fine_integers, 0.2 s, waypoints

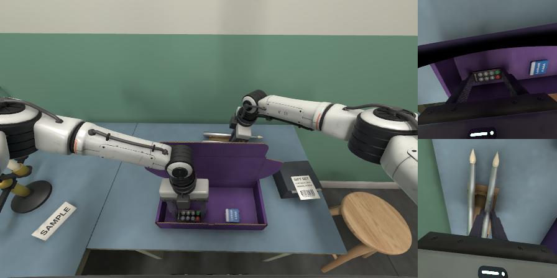R 606 -102 777, 14 16 -98, -99 9 -12, 19. L 313 66 768, -17 0 -99, -2 -100 0, 81. Base. Head 0 50. Camera 147 0 1355, 64 0 -77, 0 -100 0
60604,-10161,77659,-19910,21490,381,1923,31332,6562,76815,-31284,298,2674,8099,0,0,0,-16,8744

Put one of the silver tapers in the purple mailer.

60491,-10160,79149,-19914,21483,383,1263,31326,6569,78128,-31280,254,2656,8999,-3,6,3,4,8739
